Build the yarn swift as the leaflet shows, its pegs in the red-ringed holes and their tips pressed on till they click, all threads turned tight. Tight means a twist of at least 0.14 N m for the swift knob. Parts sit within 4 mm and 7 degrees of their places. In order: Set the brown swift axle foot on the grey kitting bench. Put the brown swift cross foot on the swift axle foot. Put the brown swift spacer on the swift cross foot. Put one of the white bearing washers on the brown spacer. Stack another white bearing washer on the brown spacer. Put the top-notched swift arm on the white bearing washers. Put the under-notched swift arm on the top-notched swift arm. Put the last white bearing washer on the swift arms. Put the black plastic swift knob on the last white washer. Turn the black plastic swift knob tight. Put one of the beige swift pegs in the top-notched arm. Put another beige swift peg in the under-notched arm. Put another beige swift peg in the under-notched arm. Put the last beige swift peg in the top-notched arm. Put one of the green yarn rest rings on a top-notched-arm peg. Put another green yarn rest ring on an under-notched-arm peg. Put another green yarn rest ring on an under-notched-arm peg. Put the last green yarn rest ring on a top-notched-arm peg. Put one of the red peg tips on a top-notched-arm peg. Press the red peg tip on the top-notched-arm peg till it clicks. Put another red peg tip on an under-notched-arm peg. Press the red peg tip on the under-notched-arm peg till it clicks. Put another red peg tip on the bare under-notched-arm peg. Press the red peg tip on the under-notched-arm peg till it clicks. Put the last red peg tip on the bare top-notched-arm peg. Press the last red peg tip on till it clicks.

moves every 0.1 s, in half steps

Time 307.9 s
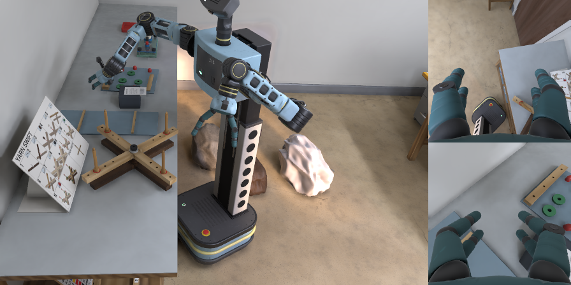C538 R371762701449571549570501572060t519462631i519538631m481538631r481462631e430694737 L516689503479588457402484514112t519566631i519434631m481434631r481566631e586688539

R529522642502540500500
R531522641502540500500
R531522641502540500500
R531522641500540500500
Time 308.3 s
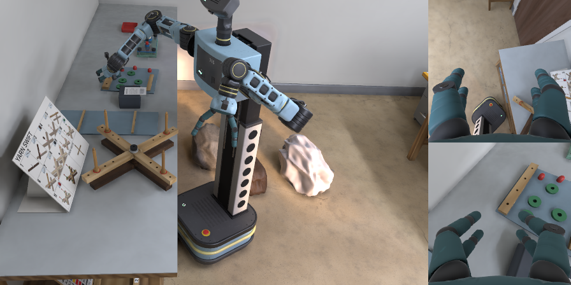C538 R376766725462571559584500554060t519462631i519538631m481538631r481462631e438695747 L516689503479588457402484514112t519566631i519434631m481434631r481566631e586688539

R531522641500540500500
R531522641500540500500
R531522641500540500500
R529524640500540500500e540504522
